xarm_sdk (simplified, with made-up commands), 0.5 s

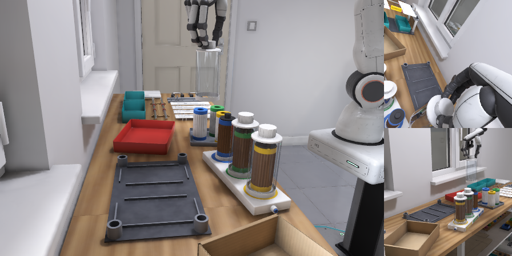R 573 -187 411, -2 1 -100, 91 42 -1, 34, tips 22 38 176, 33 93 178, 8 93 178, -14 61 80, -31 59 72. Base. Camera 1004 760 484, -35 -87 -33, -93 37 3
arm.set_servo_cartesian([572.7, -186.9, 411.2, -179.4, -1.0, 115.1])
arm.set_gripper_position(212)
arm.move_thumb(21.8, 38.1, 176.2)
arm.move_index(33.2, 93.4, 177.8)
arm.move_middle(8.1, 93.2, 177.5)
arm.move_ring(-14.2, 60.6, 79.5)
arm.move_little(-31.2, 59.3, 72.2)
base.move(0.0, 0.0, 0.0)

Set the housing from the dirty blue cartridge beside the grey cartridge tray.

arm.set_servo_cartesian([610.1, -244.0, 329.2, -179.5, 0.3, 95.2])
arm.set_gripper_position(119)
arm.move_thumb(25.1, 76.2, 163.1)
arm.move_index(31.0, 74.2, 171.8)
arm.move_middle(7.8, 74.6, 169.6)
arm.move_ring(-14.3, 60.6, 79.1)
arm.move_little(-30.4, 58.8, 72.7)
base.move(0.0, -0.1, 0.0)
